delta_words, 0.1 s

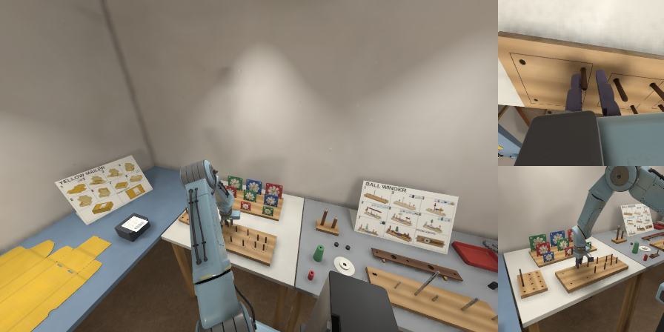R -126 759 669, 0 100 9, 100 0 0, 21. Base. Camera 817, 0 50 87, 100 0 0

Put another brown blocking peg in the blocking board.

R left 2 up 13 B500500500
